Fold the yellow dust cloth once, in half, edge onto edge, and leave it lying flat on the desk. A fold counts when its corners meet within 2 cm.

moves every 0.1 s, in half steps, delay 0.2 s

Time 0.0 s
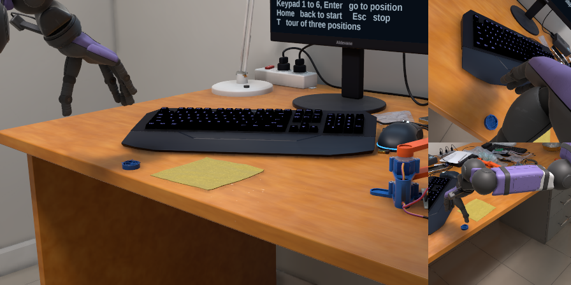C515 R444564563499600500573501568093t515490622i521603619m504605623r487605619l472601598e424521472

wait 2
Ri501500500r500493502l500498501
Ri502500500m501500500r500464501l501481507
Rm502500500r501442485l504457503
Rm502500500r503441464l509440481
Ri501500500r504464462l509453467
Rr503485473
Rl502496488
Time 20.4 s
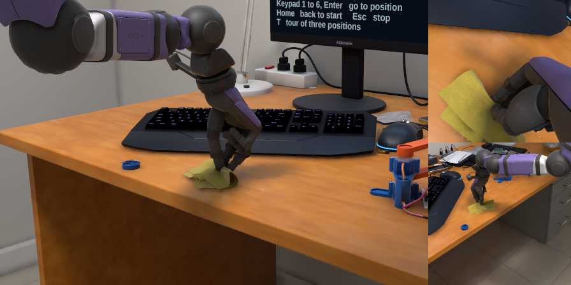C515 R497587541471594481578534552000t515547620i523559622m504558624r492529564l483531556e450524464

hold
hold
hold
R508502505492498507500
R514504508488494514500
R519500512489492516500
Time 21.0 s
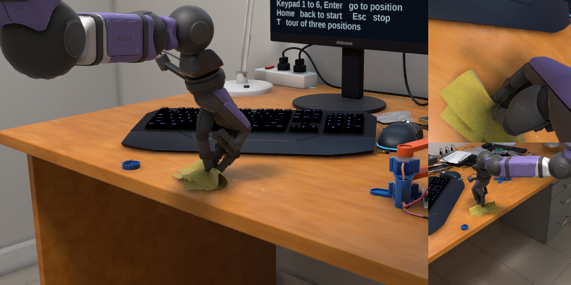C515 R495588540471594481578535552000t515547620i523559622m504558624r492529564l483531556e449523465

R513504506489492516500
R508502505
R504500502499498503500
hold
hold
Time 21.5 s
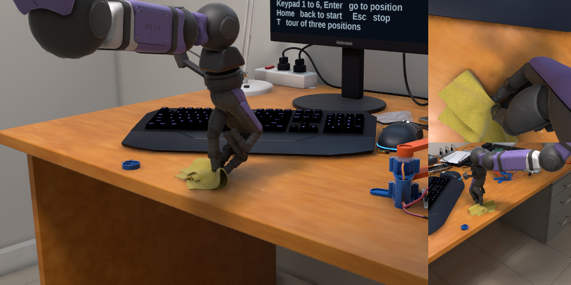C515 R498588541461587471570549552000t515547620i523559622m504558624r492529564l483531556e456519471

R501498502
hold
Rt501493501i501501500m503502499r499502514l499501514
Rt501475502i501511501m503512498
Rt501464502i500520501m504521498
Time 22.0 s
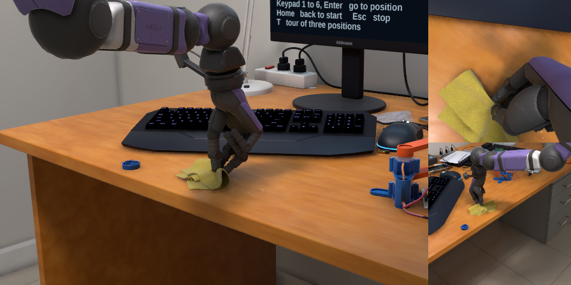C515 R498588541461587471570548552000t515547620i523559622m504558624r492529568l483531560e456519470

Rt500477501i500515501m501515500
Rt499493500i500511500
Rt499502500i501510500m499505502
Rt500503500i501510500m499506502
Ri501510501
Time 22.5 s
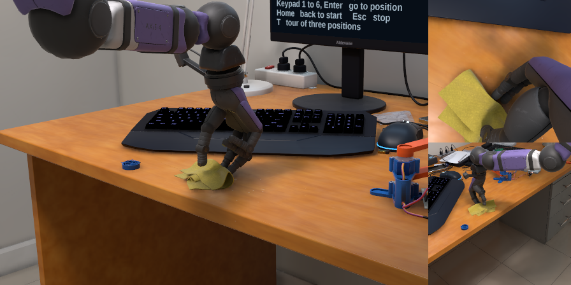C515 R498587542461588471570548552038t515518622i523571622m507572622r491531578l482532570e456519471

Ri501510501m500507502
Ri501511501
Rm500507501
R502506499i502512500m500508501
R503504498i502513500
R504500500
R505496501i502513500m501507502
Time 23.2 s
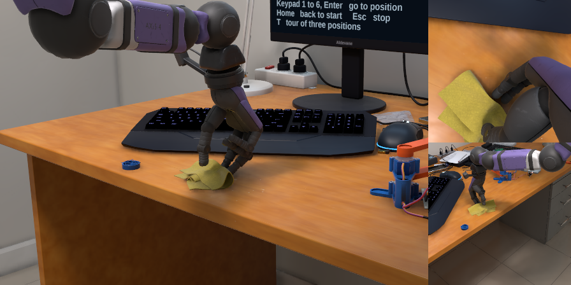C515 R498587542462588471570548553039t515520622i523573623m506574622r491531578l482532570e456519471

R504490500501498497500
R503486498504496495500
R498478497508494490500i499497500m500497500
R500468496512494486500i499492500m500495499
R497458490517490481500i499491500m500495499
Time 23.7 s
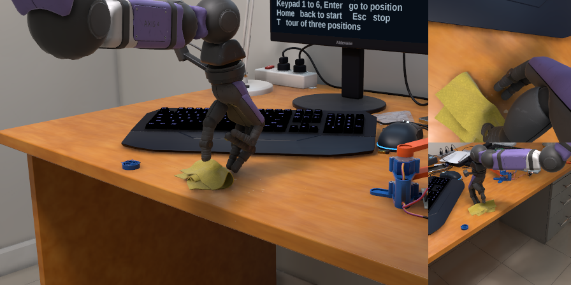C515 R499584542466590473571543556047t515520622i525584623m507580624r491531578l482532570e454520470

R495454480520488479500
R490454471522488478500
R487458463522488475500
R486466462522488478500
R487474463518490483500
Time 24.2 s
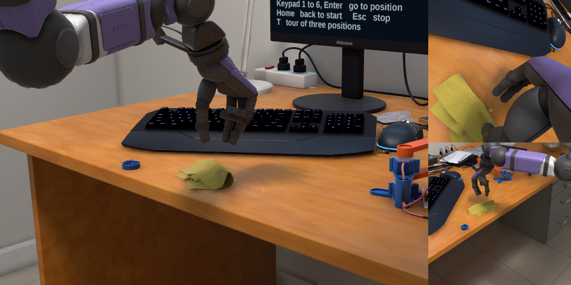C515 R498572537487599489570517569040t515520622i524575623m507576623r491531579l482532570e445528454

R490482471514492485500
R490488480510494489500
R495496487506496494500
hold
R500500500
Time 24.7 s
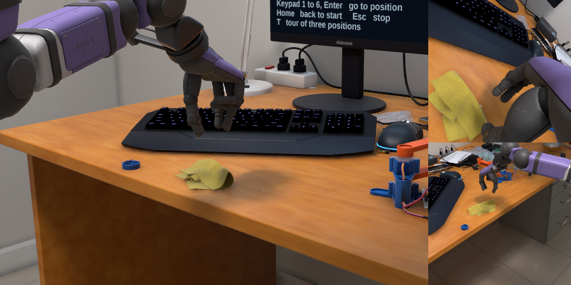C515 R496568530500600500566500575040t515520622i524575623m507576623r491531579l482532570e438531438

hold
hold
hold
R495502503500494500500t500492500i500508500m500508500
R491502505500486500500
R487504505500478500500
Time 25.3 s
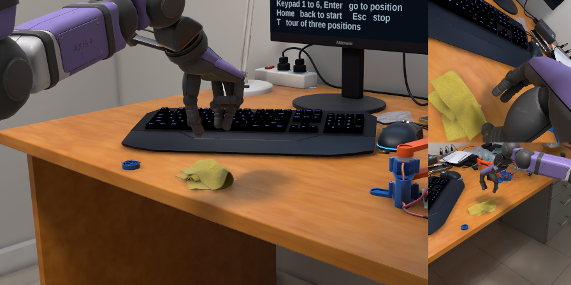C515 R496568530500600500565500576044t515518622i524577623m507577623r491531579l482532570e438531438

R484506507501474502500
R479510508501470502500
R477512509500466500500
R477514509500464500500
R480516510499464503500
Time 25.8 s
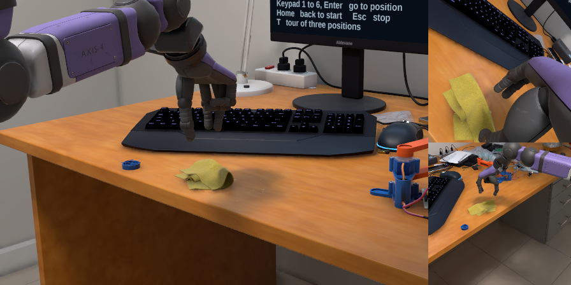C515 R491570532501600499544500590056t515512622i524583623m507583623r491531579l482532570e439532435

R482518509499464503500
R484520507501464502500
R484520505501464502500
R489522504499464503500
R491522505498464501500
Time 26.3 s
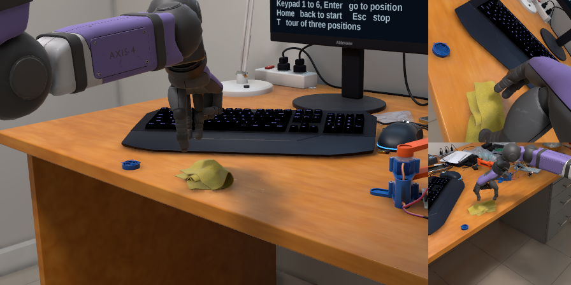C515 R487575534501600499512501599056t515512622i524583623m507583623r491531579l482532570e445531440

R491522505500464500500
R492524502501464502500
R494524501499464503500
R497524502500466500500
R497522502500466500500
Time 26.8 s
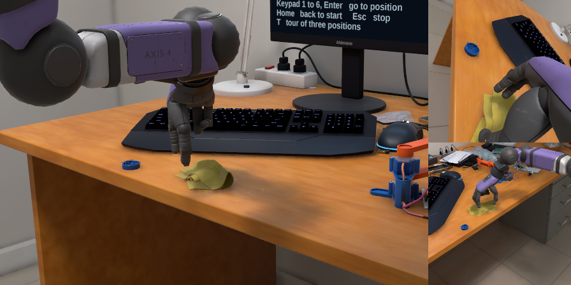C515 R484581534500600499478501598056t515512622i524583623m507583623r491531579l482532570e454528447

R497520499498470501500
R501516502500476500500
R500514500500484500500
R500510500500490500500
R500504500500494500500
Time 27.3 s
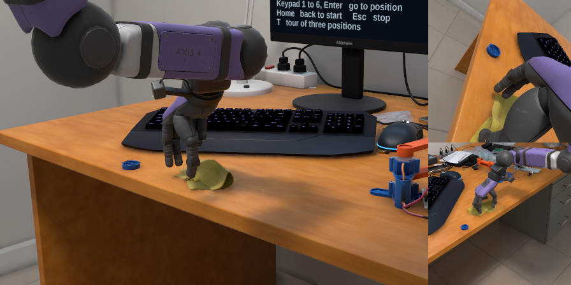C515 R484586535500600499455501589056t515512622i524583623m507583623r491531579l482532570e461525453

hold
R500500500
hold
R501500502498500501500
R504502502497502507500
R507506503495504515500
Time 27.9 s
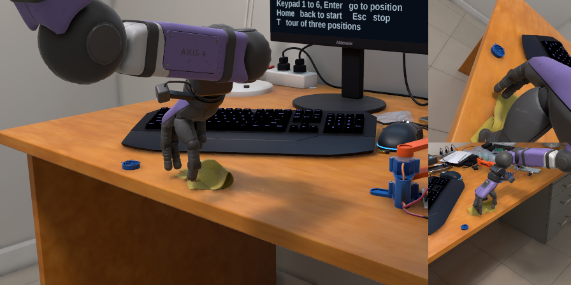C515 R484587535500600498452502588056t515512622i524583623m507583623r491531579l482532570e462524454

R508508502494506517500
R507506503496506516500
R503508501497504511500
R500510500
R500510500
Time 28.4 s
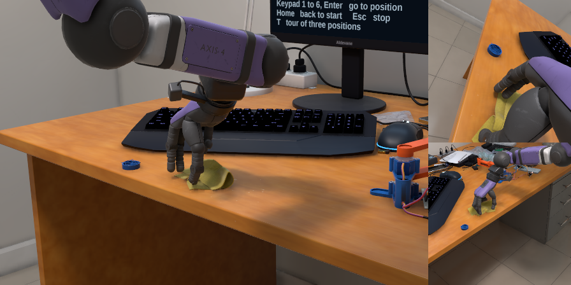C515 R485589535487599495456499590056t515512622i524583623m507583623r491531579l482532570e469520458

R500510500
R500510500
R499500498m499500500
Rt497500500
hold
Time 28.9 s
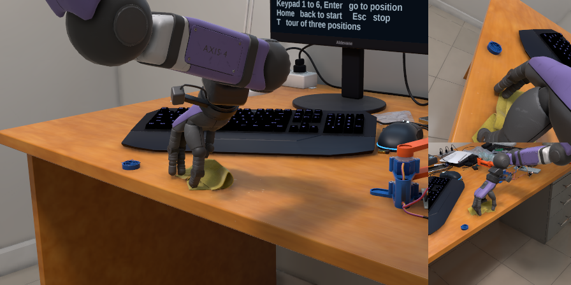C515 R485590535487599494456499590056t516512622i524583623m507583623r491531579l482532570e469520458

Rt499500500
hold
hold
R500504500
R497506499m500499499
R497506499
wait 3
R497506499500498500500m500500501
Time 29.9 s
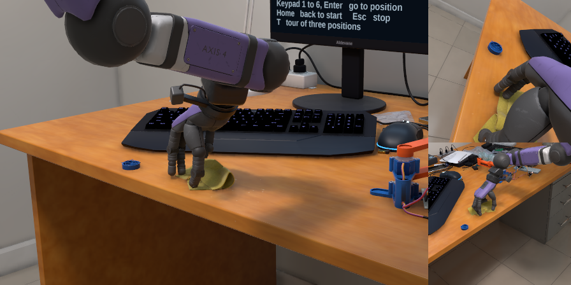C515 R485590535487599494456500590056t516512622i524583623m506583622r491531579l482532570e469520458

R497506499497498499500
Rt498499500m501501501
hold
hold
R498508497m500502501
R498508497501500502500
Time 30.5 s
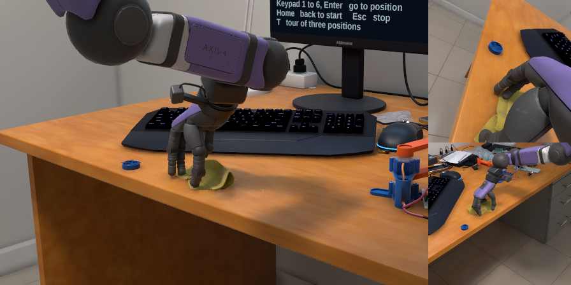C515 R485590536488599494456500590056t514512622i524583623m507582623r491531579l482532570e469520458

hold
Rm499503501
Rt499500501
hold
Rt500495501i500504500m499508500
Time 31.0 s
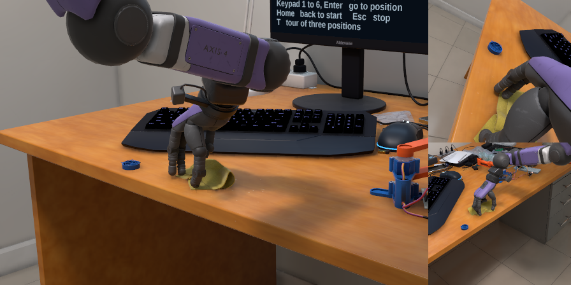C515 R485590536488599494455500590056t515512622i524583623m506583623r491531579l482532570e469520458

Rt500485500i500512499m499518500
R496506498t500473498i500519496m499528498
Rt499471497m500526497
R497506495t499478495m500518496
Rt500488496
R500504500t500498500m500497501
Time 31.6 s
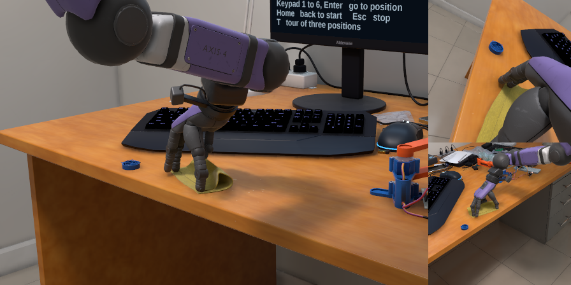C515 R485590535487599494455500590093t514483620i524603619m506614621r491531579l482532570e469520458

R501504502t501508503m501490503
R501504502t500511504m501489503
R500506500t500512503m500492502
R502508499500500500500t499511502m500493501
R502508499t498511502m499492502
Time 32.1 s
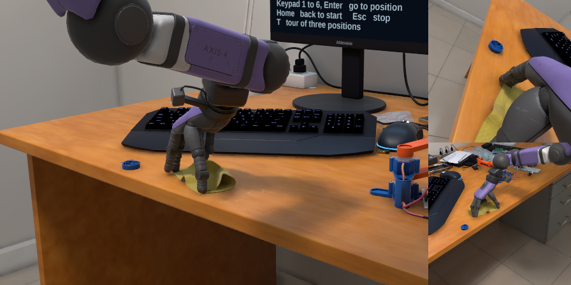C515 R486591536488599494456500590093t516484621i524603619m507610622r491531579l482532570e470520458

R500508500
R500506500t497508501m498492502
R502506499t496508501
R502506499m497493501
R502506499m498493501
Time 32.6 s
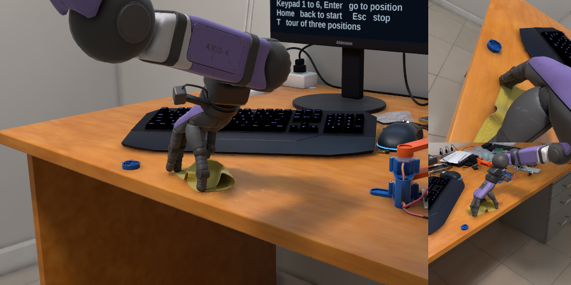C515 R486590536488599493456500590093t517491622i524603619m507606623r491531579l482532570e470519459

R502506499t495505501m498494501
R504504500
Rt495504501
R504506500
Rt496502500m499498500
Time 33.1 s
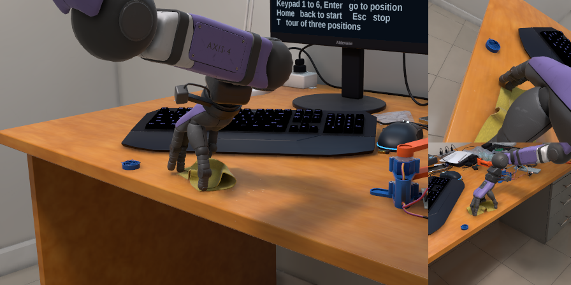C515 R487590537488599494456500590093t515493623i524603619m506602623r491531579l482532570e471519459

R504506500t496501500
Rm499499500
Rt496501500m499500501
Rt496500500m499501501
hold
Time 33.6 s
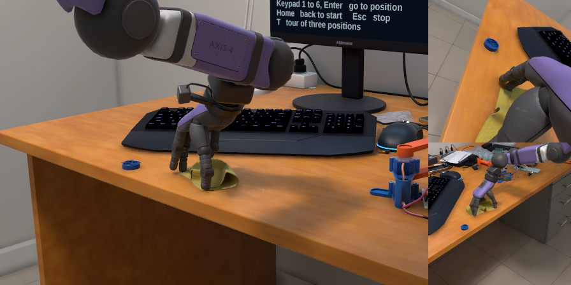C515 R488590537488599494456500590093t515492622i524603619m506602623r491531579l482532570e472518460

Rm498502500
R500500500t498500500
R499494498m499503499
R499486498t499499500
R505470497t502499500m501501500
R513454499t503499500m501500500
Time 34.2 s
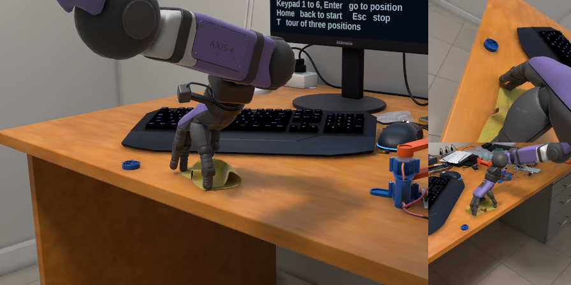C515 R488589537488599494456500590093t512491622i524603619m505605623r491531579l482532570e472519460

R523452500m501500500
R519472500
hold
hold
hold
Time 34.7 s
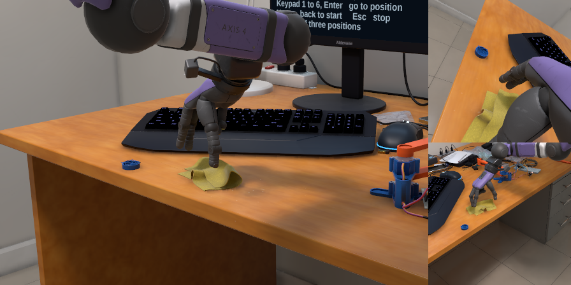C515 R492580536488599494456500590093t515490622i524603619m506605623r491531579l482532570e475517460

hold
R495504499500496500500t500501500i500499501m500498500
R488510500500492500500t500510500i500491503m500490500
R487514501500490500500t500511500i500489503m500488500
R488516500500490500500t500510500i500489503m500489500
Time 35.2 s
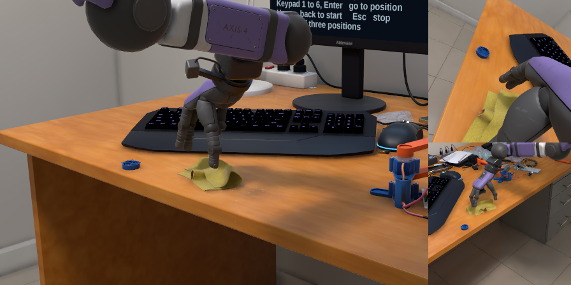C515 R490581536488599494453500588093t515493622i524600620m506602623r491531579l482532570e475516461

R493518500t500510500i500489502m500489500
R498518501t500511500i500489501m500489500
R500516500t500509500i500490500m500489500
R502512499t500507500i500499500m500495500
R500508500t500505500i500499500m500497500
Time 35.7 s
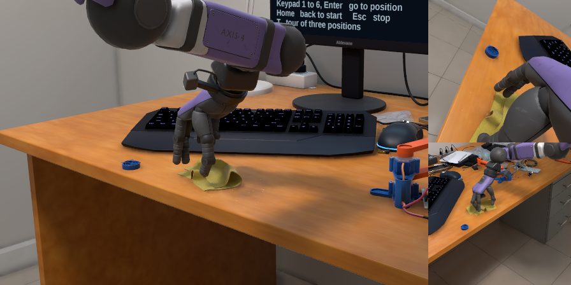C515 R489586536488599493449500586055t515511622i524581623m506581623r491531579l482532570e475516462

Rt500497500m500498500r500500499
Rt501501499i499495500m500494499r500500497l501500499
Ri500499500m500499500r500500499l500501501
Rt500502500i500504500
R499502498t500505500i500501500m500499500r500500499l500500501
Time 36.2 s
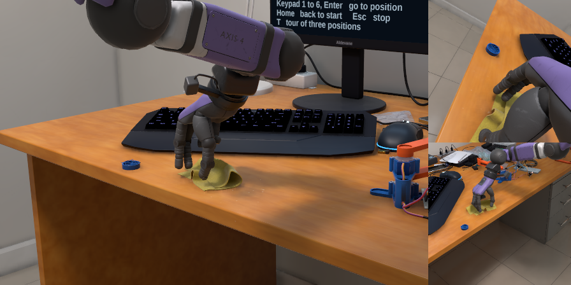C515 R488587536488599493449500586049t515514622i524579623m506577623r491531577l482532569e475516462

R499506498t500501500m500501500r500500501
R497510499i500499500r500500501
R497510499r500500501
R500508500r500500499
R500508500r500500499
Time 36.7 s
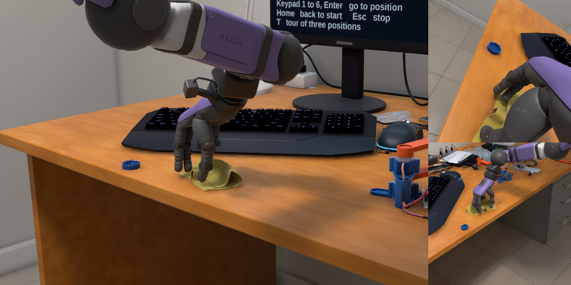C515 R488588536488599493449500586049t515516622i524581623m506579623r491531579l482532570e474516462

R501508502
R500510500
R500500500
Rt500504500i500502500m500498500
Rt500510499i500499500m500495499r500499496l501500498
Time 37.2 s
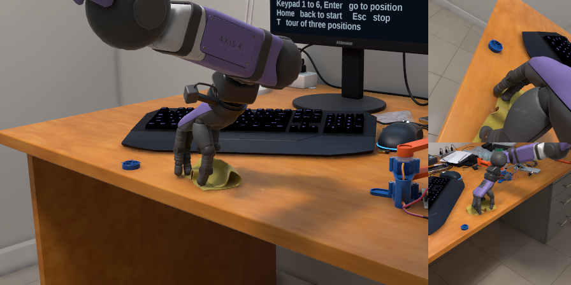C515 R488590536488599493449500586049t516516622i524581623m506579623r491531578l482532570e475516462

Rt501515497i499496500m500492498l502499496
Rr500499496
Rt500509498i500495499m500494499r500499496l502500496
Rt499487503i501501500m500508502r500501503l500501502
R500502500r500501503
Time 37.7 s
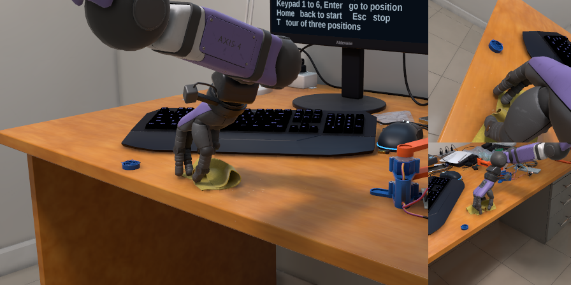C515 R488590536488599493449500586028t516531619i523577623m506570621r491530574l483531565e474516462

R500504500t499487502i500503500l500500502
R499506498t499494500m500505501r500500501l500501502
Rt499496500m500505501r500500501l500501502
Rt499496500
Rm500506501l500500502
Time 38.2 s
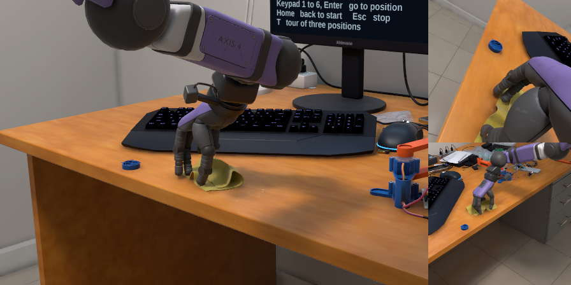C515 R488590536488599493449500586046t515517622i524580623m506577622r491531578l482532569e474516462

hold
Rt500492500i500505500m500511501
Rt500482499i500513499m500521500
Rt500472498i500519497m499531498
Rt500475496m499528496
R499506498t500480496i500508498m499520496
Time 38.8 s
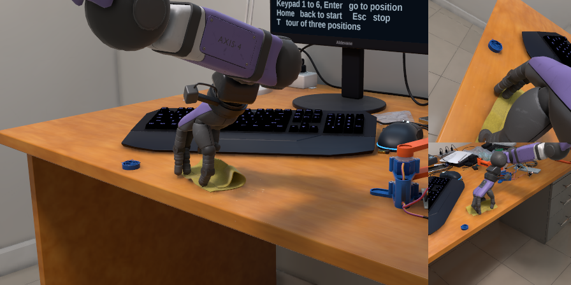C515 R488590536488599494449499586078t515501622i524592622m506597623r491531579l482532570e474516462

Rm500499501
R500502500t500505502m501489503
R499506498t500511504m501488503
R499508498t500510503m500491501
Rt499510502m500491501
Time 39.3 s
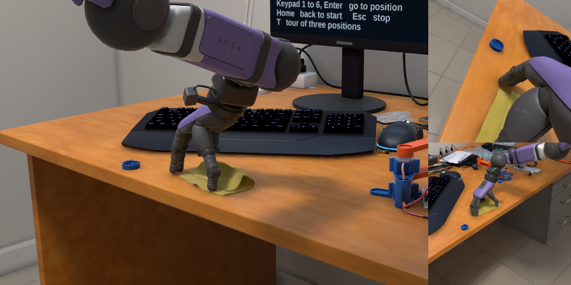C515 R488591536488599493449500586093t516486620i524600620m507608622r491531579l482532570e474516462

Rt498511502i500501500m499494502r500500499
R495508496t498516502i500498501m499492502r500499496l501500497
R495506496t498520502i500495501m499489502l501499496
Rt499519502i500494502r500499496
Rt499514501r500499496l501499496
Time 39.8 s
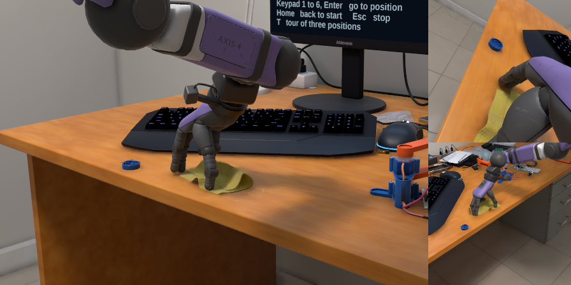C515 R488590536489599493449501586092t517494622i524599621m507604623r492531577l483532568e474516462

R496508498t499512500i500496501m500492500r500499496l501500496
R496506498t499507500i500498501m500494500r500499496l501500496
R497506499t499504500i500501500m500496500r500499496l501500497
Rt499491500i500506499m499505500r499502505l499502508
R498506501t498488499i500507498m499508500
